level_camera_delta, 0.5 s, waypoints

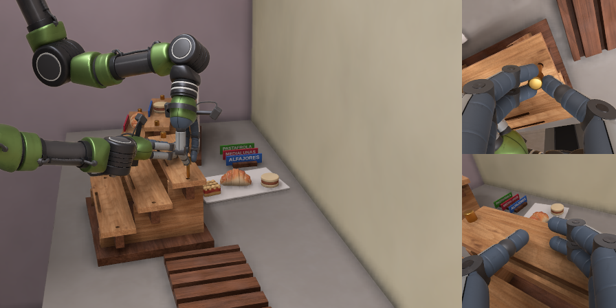R -160 545 1425, 65 26 71, 74 0 -68, 21, tips 0 -20 145, 12 18 147, -12 18 147. L -102 513 1271, 3 99 10, -22 11 -97, 2, tips 0 10 144, 12 -9 146, -12 -9 146. Base. Camera 753, 0 37 93, 100 0 0

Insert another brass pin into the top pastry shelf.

R500502500500500500499t500500500i500501500m500500500 L500528500500499499498t500482491i500519491m500514494 B500500500
